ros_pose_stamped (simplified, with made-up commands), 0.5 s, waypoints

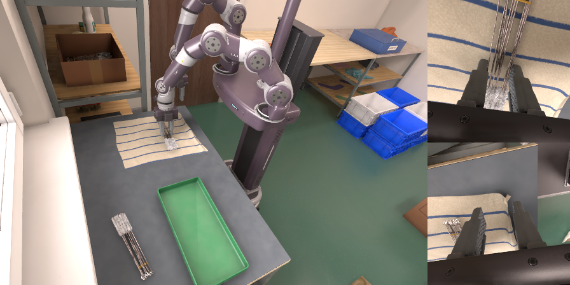R 318 -183 91, -1 11 -99, -100 1 1, 38. L 429 -23 33, 2 18 -98, -100 6 -1, 30. Base. Camera 731 767 778, -43 -60 -67, -87 46 15
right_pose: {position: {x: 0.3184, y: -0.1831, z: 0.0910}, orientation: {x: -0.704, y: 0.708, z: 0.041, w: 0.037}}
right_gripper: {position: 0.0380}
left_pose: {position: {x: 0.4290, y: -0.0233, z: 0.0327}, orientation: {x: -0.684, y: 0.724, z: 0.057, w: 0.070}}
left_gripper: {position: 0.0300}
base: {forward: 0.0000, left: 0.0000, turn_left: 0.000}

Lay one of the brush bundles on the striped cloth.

right_pose: {position: {x: 0.3180, y: -0.1829, z: 0.0912}, orientation: {x: -0.704, y: 0.708, z: 0.040, w: 0.036}}
left_pose: {position: {x: 0.4286, y: -0.0235, z: 0.0188}, orientation: {x: -0.684, y: 0.724, z: 0.055, w: 0.069}}
left_gripper: {position: 0.0000}
base: {forward: 0.0000, left: 0.0002, turn_left: 0.000}
